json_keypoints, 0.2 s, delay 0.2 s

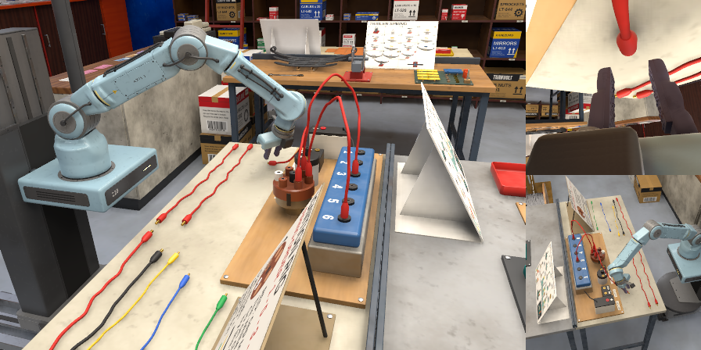R 598 243 42, -33 26 -91, -62 -78 0, 30. Base. Camera 943 -998 575, -27 86 -43, 96 29 -3
{"arm": {"points": [638.0, 211.3, 151.0, 613.7, 262.4, 42.4, 582.8, 223.5, 42.3]}, "base": [0.0, 0.0, 0.000]}

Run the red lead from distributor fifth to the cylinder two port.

{"arm": {"points": [640.1, 200.9, 138.6, 612.9, 251.1, 30.9, 586.1, 217.9, 30.7]}, "base": [-0.1, 0.0, 0.000]}
